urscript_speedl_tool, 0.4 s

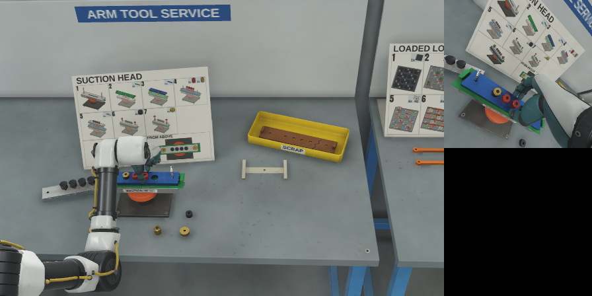R -288 1257 1178, 0 100 -1, 5 1 100, 29, tips 16 24 124, 24 68 126, 7 69 125, -10 42 57, -22 41 52. Base. Camera 1379, -3 70 71, 100 5 0

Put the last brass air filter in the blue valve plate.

speedl(in_tool([-0.028, -0.078, -0.039, 0.00, 0.00, 0.00]), a=5)
rq_move(163)
set_thumb([0.000, 0.004, 0.000])
set_index([0.000, -0.004, 0.000])
set_middle([0.000, 0.000, 0.000])
set_ring([0.000, -0.001, 0.008])
set_little([0.000, -0.003, 0.010])
set_base([0.000, 0.000, 0.000])
